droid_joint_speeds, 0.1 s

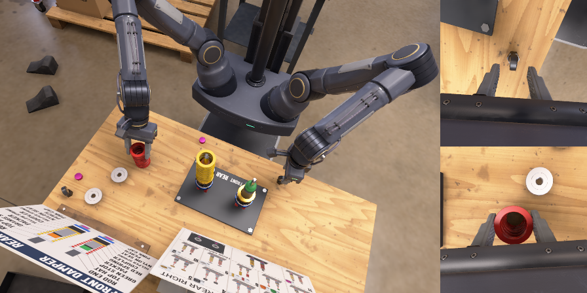R joints 42 31 56 104 -59 50 28, 519 -236 85, 37 7 -93, 18 -98 0, 52. L joints 46 20 57 116 -42 64 -47, 379 239 74, 0 0 -100, -98 -18 0, 42. Torso joints 375. Base. Camera 799 99 916, -45 -11 -89, -39 92 8

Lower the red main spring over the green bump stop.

[0.03, -0.06, 0.06, -0.02, 0.09, 0.05, -0.06, 0.63, 0.00, 0.00, 0.00, 0.00, 0.00, 0.00, 0.00, 0.62, 0.000, 0.000, 0.000, 0.00]
